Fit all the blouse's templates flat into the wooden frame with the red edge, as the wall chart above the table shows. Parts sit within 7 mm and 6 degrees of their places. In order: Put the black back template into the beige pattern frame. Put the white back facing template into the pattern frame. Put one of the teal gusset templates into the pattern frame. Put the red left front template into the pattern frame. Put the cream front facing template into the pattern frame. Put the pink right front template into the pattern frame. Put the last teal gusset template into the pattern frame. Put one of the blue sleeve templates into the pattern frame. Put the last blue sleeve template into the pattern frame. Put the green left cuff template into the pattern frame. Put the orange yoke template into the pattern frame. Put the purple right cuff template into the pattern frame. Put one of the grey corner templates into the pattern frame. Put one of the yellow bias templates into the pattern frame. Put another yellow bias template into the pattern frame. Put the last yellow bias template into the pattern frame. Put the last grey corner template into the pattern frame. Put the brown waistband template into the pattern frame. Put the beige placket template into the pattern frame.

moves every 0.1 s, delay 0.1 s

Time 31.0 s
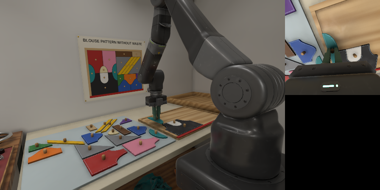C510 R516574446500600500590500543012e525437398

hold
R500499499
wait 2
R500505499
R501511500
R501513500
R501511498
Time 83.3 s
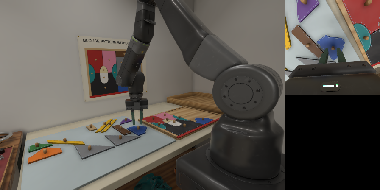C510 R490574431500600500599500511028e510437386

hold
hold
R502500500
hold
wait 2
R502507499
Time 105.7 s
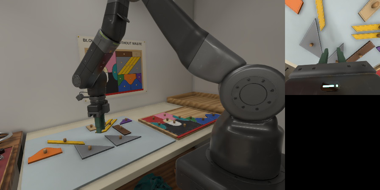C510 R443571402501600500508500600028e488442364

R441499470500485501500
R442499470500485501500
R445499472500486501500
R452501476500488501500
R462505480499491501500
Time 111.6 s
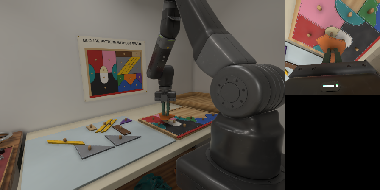C510 R535569448500600500591500458011e537432397

R557499530500529500500
R557499531500528499500
R557499530500528499500
R556499530501527499500
R553499528501526499500
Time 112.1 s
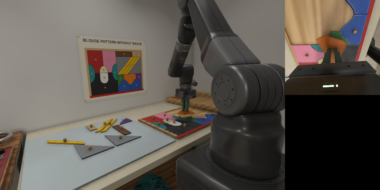C510 R566569464500600500557500418011e554437407

R546502524500523500500
R537507519500519500500
R527510513501514499500
R517511508501509499500
R508508504
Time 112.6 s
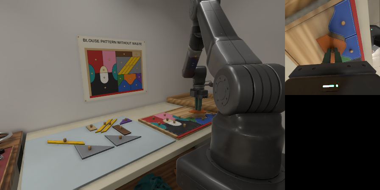C510 R585573473500600500527500404011e565445415

R503504501500501500500
hold
hold
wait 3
R498499498
R497499498
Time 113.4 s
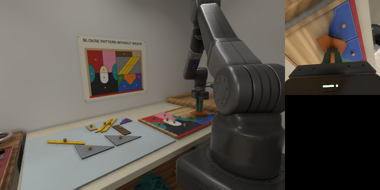C510 R585574473500600500527500404011e565446416

hold
hold
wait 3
R500504498
R500510498
R500512499
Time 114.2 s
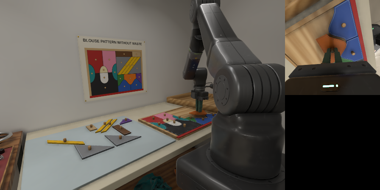C510 R585576473500600500527500404011e565447417

R500510499
R501506496
R501503493
hold
hold
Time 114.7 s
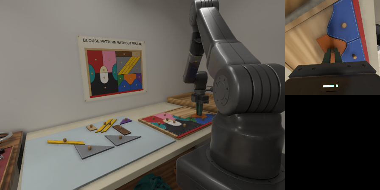C510 R585580472500600500527500404011e565448418

R500499498
hold
R500499498500501500516
hold
hold
hold
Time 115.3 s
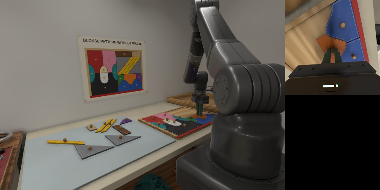C510 R585580472500600500526500403027e566448418

R500497499
R500489499
R498480499500499500500
R490479498500498500500
R480484497500497500500
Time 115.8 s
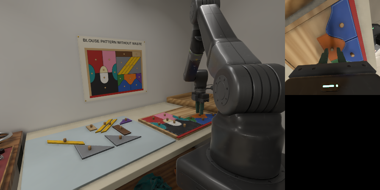C510 R584574471500600500527500404027e564444415

R469489497500496500500
R459493495500495500500
R449496494500493500500
R442498494500492500500
R439499493500492500500
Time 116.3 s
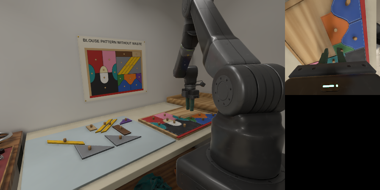C510 R564570470500600500536500407027e551441411

R439499493500492500500
R439499493500492501500
R439499493500492501500
R439499493500491500500
R439499494500491500500
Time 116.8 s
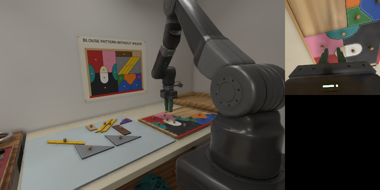C510 R530570468501600500550499413027e532442407

R439499494500492501500
R440500493500492501500
R440500493500492501500
R440499494500492501500
R442499494500492501500
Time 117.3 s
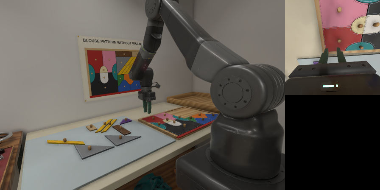C510 R497570466500600500563500422027e515447404

R446500494500492500500
R456503495500494500500
R466506496500495501500
R478508497
R487507498501498501500
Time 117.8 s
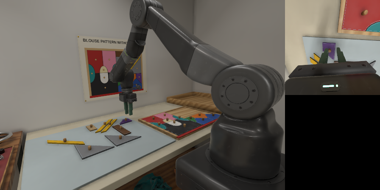C510 R472573465500600500572499430027e504454402

R494504499
hold
hold
hold
hold
hold
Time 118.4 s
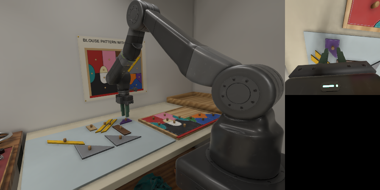C510 R470574464500600500573500431027e503455402

R502500500
hold
hold
hold
R502506499
R502514499
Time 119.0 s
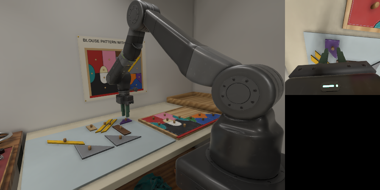C510 R471574465500600500573500431027e503455402

R502515499
R501510500
R501504499
hold
hold
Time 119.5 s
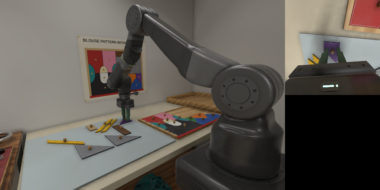C510 R471580465500600500573500431027e501458404

hold
R501499500500500500472
hold
hold
hold
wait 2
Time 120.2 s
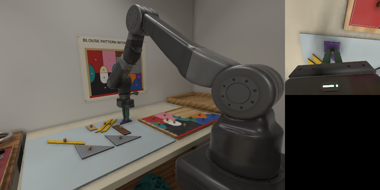C510 R471580465500600500573500431012e502458404

R500498499
R500488499
R502478500
R510476501500497500500
R521480503500493500500
R533485506500489500500
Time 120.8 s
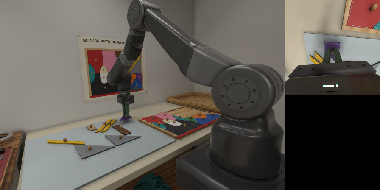C510 R474572465500600500575500434012e506452402

R542489509500486500500
R552495510499483500500
R560498511500480499500
R563499512500479499500
R563499512500479500500
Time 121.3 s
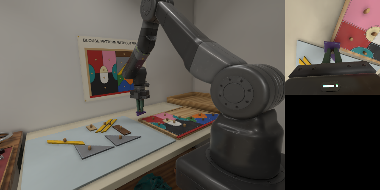C510 R500569470500600500591500460012e521445406

R563500511500479500500
R563499511500478500500
R562499511500478499500
R562499512501479499500
R562499512501479499500
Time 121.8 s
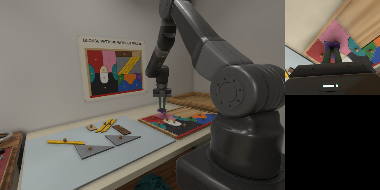C510 R534569475500600499600500499012e539444411

R562499512500479500500
R562500511500479500500
R562499511500478499500
R562499511501478499500
R562499512501479499500
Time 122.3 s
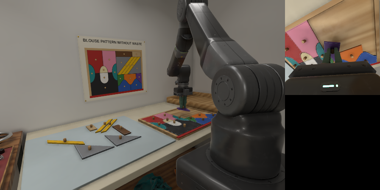C510 R568569481500600500593501538012e558446416

R559499510500480500500
R555499509500481500500
R546504508500484499500
R535509506501488499500
R523511504501492499500
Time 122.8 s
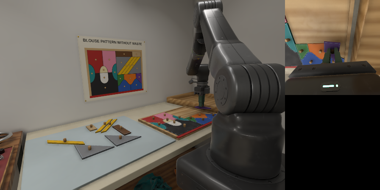C510 R597570486500600499575501567012e573452420

R514510502500495500500
R506506500
hold
hold
hold
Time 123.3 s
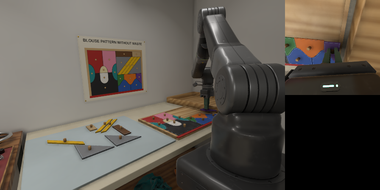C510 R603574487500600499570501571012e575455422

hold
R499499498
R498499498
hold
hold
hold
